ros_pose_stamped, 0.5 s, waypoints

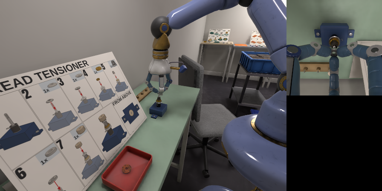R 461 -128 94, 0 0 -100, 74 67 0, 12, tips 0 -15 132, 12 7 132, -12 7 133. Base. Camera 438 436 357, 14 -89 -44, -99 -15 -1
pose: {position: {x: 0.4606, y: -0.1275, z: 0.0941}, orientation: {x: -0.407, y: -0.913, z: 0.002, w: 0.001}}
gripper: {position: 0.0117}
thumb: {thumb_x: 0.0000, thumb_y: -0.0146, thumb_z: 0.1324}
index: {index_x: 0.0117, index_y: 0.0069, index_z: 0.1323}
middle: {middle_x: -0.0117, middle_y: 0.0066, middle_z: 0.1327}
base: {forward: 0.0000, left: 0.0000, turn_left: 0.000}

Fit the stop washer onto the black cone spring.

pose: {position: {x: 0.4608, y: -0.1271, z: 0.0864}, orientation: {x: -0.407, y: -0.913, z: 0.002, w: 0.001}}
gripper: {position: 0.0000}
thumb: {thumb_x: 0.0000, thumb_y: -0.0119, thumb_z: 0.1309}
index: {index_x: 0.0081, index_y: 0.0040, index_z: 0.1293}
middle: {middle_x: -0.0075, middle_y: 0.0042, middle_z: 0.1298}
base: {forward: 0.0001, left: -0.0002, turn_left: 0.000}
